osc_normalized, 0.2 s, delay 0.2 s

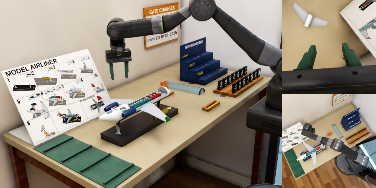R 680 365 142, 4 -4 -100, 58 81 0, 54. Base. Camera -342 1382 596, 62 -70 -36, -76 -65 -4

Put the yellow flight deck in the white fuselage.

[0.294, -0.041, -0.047, -0.049, -0.149, 0.306, 0.02, 0.000, 0.000, 0.000]
